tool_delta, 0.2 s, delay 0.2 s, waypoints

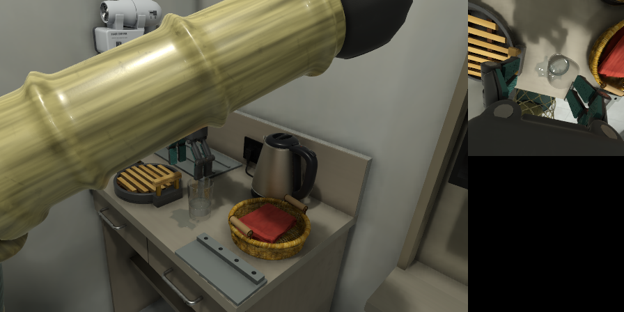R -93 392 776, 0 100 0, 70 0 -72, 95. Base. Camera 528, 2 42 91, 100 -5 0

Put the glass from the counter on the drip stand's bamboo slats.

R507536507500500500500 B500500500
